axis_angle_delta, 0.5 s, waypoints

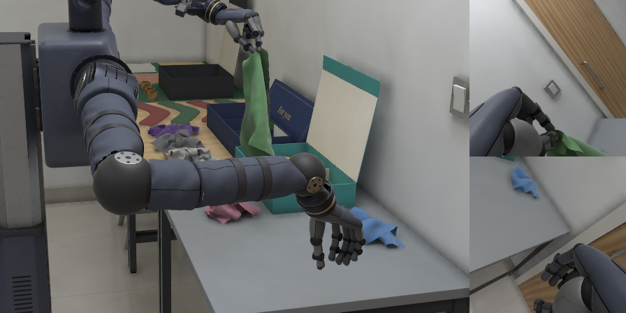R 453 -430 962, 0 0 -100, 86 51 0, 26, tips 15 26 124, 21 68 125, 4 67 125, -12 68 122, -28 69 109. L 469 143 1258, 39 -40 -83, -57 59 -56, 0, tips 16 -42 123, 16 -54 124, 7 -45 63, -10 -43 56, -22 -42 51. Base. Camera -38 -1567 1556, 25 92 -31, 97 -25 2

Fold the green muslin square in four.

right position: 0.0 0.0 0.0; rotation: -0.98 0.20 -0.02 0.1; gripper: 2.7; thumb: 0.0 0.0 0.0; index: 0.0 0.1 0.0; middle: 0.0 -0.1 0.0; ring: 0.0 0.0 0.0; little: 0.0 -0.1 0.0
left position: -0.3 8.2 -0.6; rotation: 0.07 0.10 0.99 9.6; gripper: 0.0; thumb: 0.1 -1.2 -0.5; index: 0.2 1.2 -0.5; middle: 0.0 0.1 0.1; ring: 0.0 0.0 0.0; little: 0.0 0.0 0.0
base: 0.0 0.0 0.0
